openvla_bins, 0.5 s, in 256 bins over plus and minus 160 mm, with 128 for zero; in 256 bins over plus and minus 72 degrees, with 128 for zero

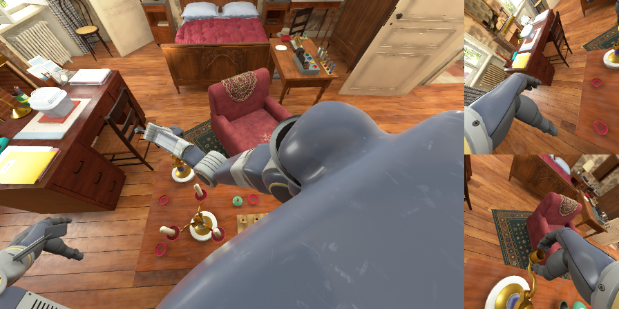R -308 -71 848, -2 53 85, 17 -83 53, 33, tips 14 23 124, 24 71 125, 6 72 125, -10 41 57, -22 41 52. L -444 231 427, 0 54 84, 71 60 -38, 96, tips 15 12 123, 21 -106 124, 4 -106 125, -13 -107 122, -28 -104 102. Base. Head -45 57. Camera 871, 0 -54 -84

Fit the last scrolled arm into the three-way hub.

127 122 120 128 128 128 102 128 128 128 128 128 128 128 127 128 128 128 131 129 126 134 128 128 128 128 128 128 255 128 128 128 128 128 128 128 128 128 128 128 128 128 128 128 128 128 128 128 128
